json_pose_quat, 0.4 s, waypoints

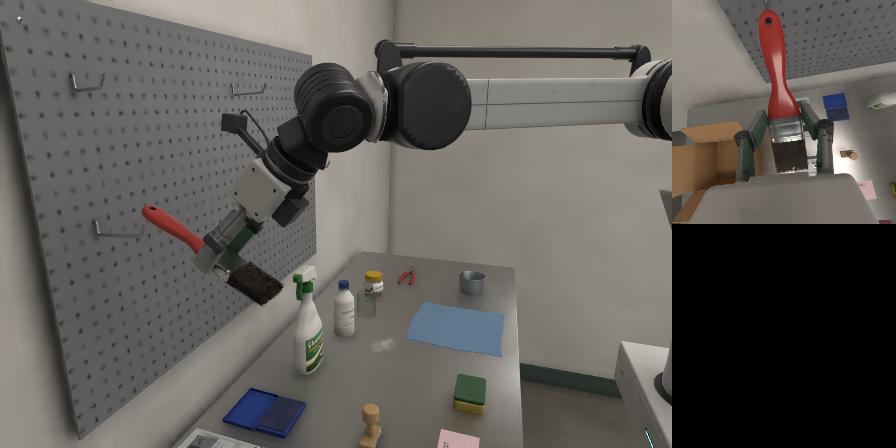R 790 467 1309, 66 0 -75, 0 -100 0, 50. Camera 448 927 1500, 34 -90 -26, -94 -35 -1
{"arm": {"position": [0.790, 0.467, 1.309], "rotation": [0.000, -0.936, -0.001, -0.352], "gripper": 0.050}}

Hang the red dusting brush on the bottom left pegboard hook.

{"arm": {"position": [0.799, 0.473, 1.301], "rotation": [0.000, -0.937, 0.001, -0.351], "gripper": 0.041}}
